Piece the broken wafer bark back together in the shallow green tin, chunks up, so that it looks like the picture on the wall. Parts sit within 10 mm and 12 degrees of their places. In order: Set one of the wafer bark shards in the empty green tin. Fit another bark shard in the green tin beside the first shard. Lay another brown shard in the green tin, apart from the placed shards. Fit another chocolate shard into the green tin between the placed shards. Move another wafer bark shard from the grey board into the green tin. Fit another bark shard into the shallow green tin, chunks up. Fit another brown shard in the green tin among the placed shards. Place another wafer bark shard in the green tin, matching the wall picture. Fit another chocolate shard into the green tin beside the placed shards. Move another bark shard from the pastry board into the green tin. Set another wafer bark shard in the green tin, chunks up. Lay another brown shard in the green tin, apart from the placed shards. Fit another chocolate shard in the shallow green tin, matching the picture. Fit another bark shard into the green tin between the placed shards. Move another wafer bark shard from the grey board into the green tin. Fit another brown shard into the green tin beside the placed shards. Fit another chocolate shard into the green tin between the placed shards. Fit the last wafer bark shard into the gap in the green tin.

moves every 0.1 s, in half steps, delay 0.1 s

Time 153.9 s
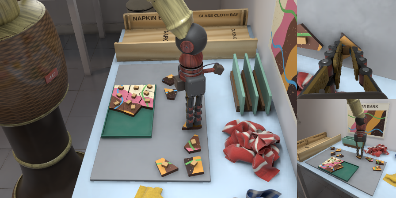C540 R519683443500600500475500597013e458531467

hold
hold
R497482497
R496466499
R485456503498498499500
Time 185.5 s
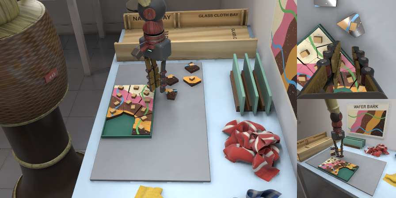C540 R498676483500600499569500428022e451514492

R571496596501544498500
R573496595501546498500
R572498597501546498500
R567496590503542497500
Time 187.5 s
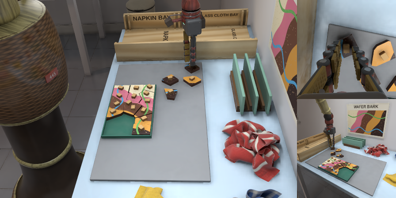C540 R527681521500600500515500401022e462528514

R497506500
hold
hold
R498496499500500500489
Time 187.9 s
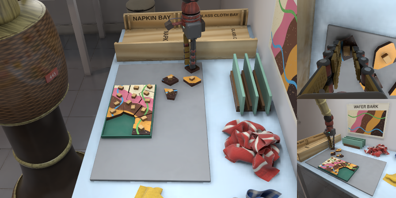C540 R527683521500600500515500401022e463530514

hold
hold
Re510502501
hold
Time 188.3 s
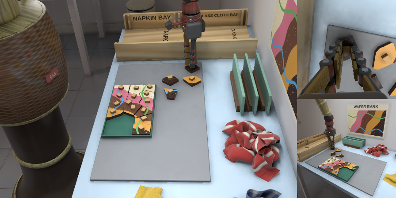C540 R527684521500600500515500401013e463530514

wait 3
R496496499
hold
hold
R497482500
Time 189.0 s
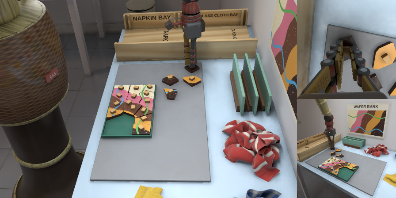C540 R527683521500600500515500401013e464530514

R494466498
R488456490501510498500
R475458473500520500500
R456464454500536500500
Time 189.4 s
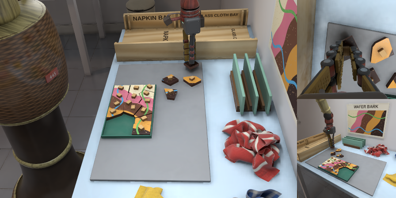C540 R525678520500600500511500401013e462525513

R442472436500552500500
R424482420500566500500
R414492410500574500500
R410496406500576500500
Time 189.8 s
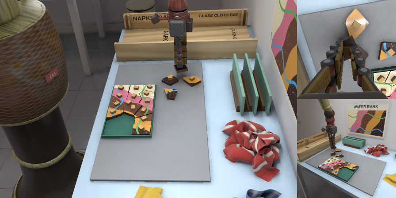C540 R513673506500600500472500404013e456516506

R411498407500578500500
R411496407502578501500
R411496407500578503500
R411496404499576502500
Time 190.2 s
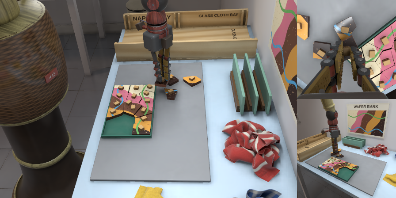C540 R495673486501600501426501433013e449510494

R410498406499576502500
R410498406499578502500
R410498406499578502500
R411498404499578502500
